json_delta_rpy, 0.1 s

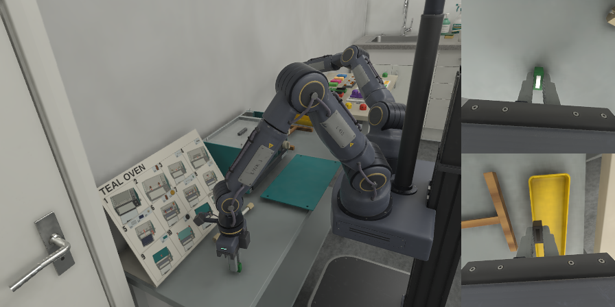R 516 -570 57, 0 0 -100, -10 -99 0, 14. L 322 501 -7, 0 0 -100, 19 -98 0, 14. Base. Camera -62 1040 667, 50 -74 -45, -85 -52 -9

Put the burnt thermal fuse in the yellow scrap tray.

{"right": {"position": {"x": -0.2, "y": -3.2, "z": -15.6}, "grip": 0.00}, "left": {"grip": 0.00}}
